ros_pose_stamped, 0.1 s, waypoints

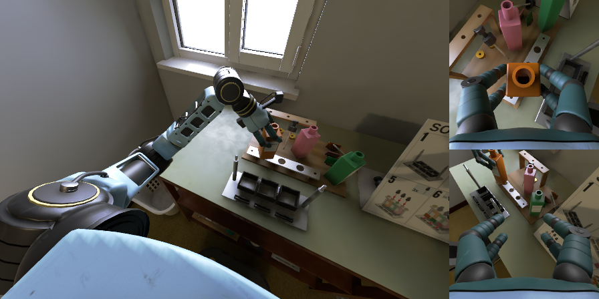R 398 -305 252, 46 62 -64, 80 -59 0, 60, tips 19 -38 131, 19 38 131, -19 38 131, -19 -38 131. L 503 52 158, 31 -57 -76, -89 -46 -1, 44, tips 19 29 131, 19 -32 131, -19 -31 131, -19 29 131. Base. Camera 122 33 508, 57 28 -77, 44 -90 0
right_pose: {position: {x: 0.3982, y: -0.3046, z: 0.2515}, orientation: {x: -0.808, y: -0.408, z: -0.379, w: 0.192}}
right_gripper: {position: 0.0595}
right_thumb: {thumb_x: 0.0186, thumb_y: -0.0381, thumb_z: 0.1308}
right_index: {index_x: 0.0186, index_y: 0.0377, index_z: 0.1312}
right_middle: {middle_x: -0.0186, middle_y: 0.0377, middle_z: 0.1312}
right_ring: {ring_x: -0.0186, ring_y: -0.0377, ring_z: 0.1312}
left_pose: {position: {x: 0.5025, y: 0.0522, z: 0.1577}, orientation: {x: 0.802, y: -0.487, z: 0.298, w: 0.176}}
left_gripper: {position: 0.0443}
left_thumb: {thumb_x: 0.0186, thumb_y: 0.0290, thumb_z: 0.1309}
left_index: {index_x: 0.0186, index_y: -0.0315, index_z: 0.1311}
left_middle: {middle_x: -0.0186, middle_y: -0.0314, middle_z: 0.1312}
left_ring: {ring_x: -0.0186, ring_y: 0.0291, ring_z: 0.1312}
base: {forward: 0.0000, left: 0.0000, turn_left: 0.000}

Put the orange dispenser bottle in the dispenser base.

right_pose: {position: {x: 0.3986, y: -0.3052, z: 0.2514}, orientation: {x: -0.807, y: -0.407, z: -0.383, w: 0.191}}
right_gripper: {position: 0.0596}
right_thumb: {thumb_x: 0.0186, thumb_y: -0.0383, thumb_z: 0.1308}
right_index: {index_x: 0.0186, index_y: 0.0381, index_z: 0.1312}
right_middle: {middle_x: -0.0186, middle_y: 0.0381, middle_z: 0.1312}
right_ring: {ring_x: -0.0186, ring_y: -0.0381, ring_z: 0.1312}
left_pose: {position: {x: 0.4193, y: 0.0654, z: 0.1636}, orientation: {x: 0.718, y: -0.605, z: 0.264, w: 0.222}}
left_gripper: {position: 0.0294}
left_thumb: {thumb_x: 0.0186, thumb_y: 0.0158, thumb_z: 0.1280}
left_index: {index_x: 0.0186, index_y: -0.0106, index_z: 0.1262}
left_middle: {middle_x: -0.0186, middle_y: -0.0103, middle_z: 0.1263}
left_ring: {ring_x: -0.0186, ring_y: 0.0088, ring_z: 0.1254}
base: {forward: 0.0005, left: 0.0002, turn_left: 0.000}
